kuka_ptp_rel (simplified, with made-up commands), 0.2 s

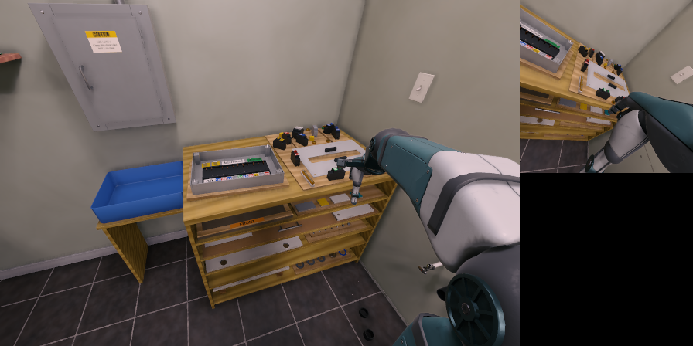R joints 16 -5 112 36 0, 515 -118 202, 0 0 -100, 96 -28 0, 71, tips 15 -12 123, 16 105 124, 6 43 74. Torso joints 473. Base. Head 0 36. Camera 27 172 620, 80 -1 -59, -1 -100 0

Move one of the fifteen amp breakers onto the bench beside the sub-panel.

PTP_REL {A1 -0.07, A2 0.46, A3 -0.31, A4 -0.02, A5 0.04}
GRIP(71.9)
SET_base({forward 17.1, left -0.3, turn_left -1.99})
